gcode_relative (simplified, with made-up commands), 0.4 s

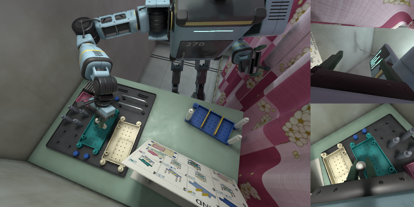R 523 -515 114, 46 -35 -82, -59 -80 1, 21. L 252 223 224, 55 -24 80, -81 9 58, 110. Base. Camera 741 -231 741, -46 -4 -89, -2 100 -3

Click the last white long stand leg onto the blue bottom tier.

T1 G91 G1 X-25.8 Y93.9 Z6.4 A0.0 B0.4 C0.7 S0.0
